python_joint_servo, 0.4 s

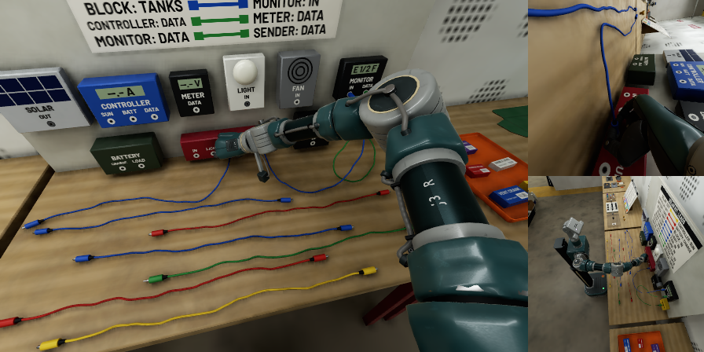R joints 102 22 -136 72 33 5 20, 740 -27 33, 73 -2 -69, 3 100 0, 2, tips 24 34 106, 18 57 108, 7 46 62, -10 44 56, -22 42 51. Torso joints 658. Base. Head -12 45. Camera 133 -18 522, 69 -15 -71, -21 -98 0
arm.servo_j([1.778, 0.377, -2.367, 1.261, 0.579, 0.094, 0.348])
arm.gripper.move(0.002)
arm.move_thumb(0.024, 0.034, 0.106)
arm.move_index(0.018, 0.057, 0.108)
arm.move_middle(0.007, 0.046, 0.062)
arm.move_ring(-0.010, 0.044, 0.056)
arm.move_little(-0.022, 0.042, 0.051)
torso.move(0.658)
base.move(0.000, 0.000, 0.000)
head.move(-0.210, 0.784)

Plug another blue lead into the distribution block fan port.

arm.servo_j([1.777, 0.373, -2.382, 1.233, 0.579, 0.113, 0.354])
arm.gripper.move(0.000)
arm.move_thumb(0.020, 0.058, 0.090)
arm.move_index(0.024, 0.035, 0.091)
arm.move_ring(-0.010, 0.044, 0.055)
arm.move_little(-0.021, 0.042, 0.051)
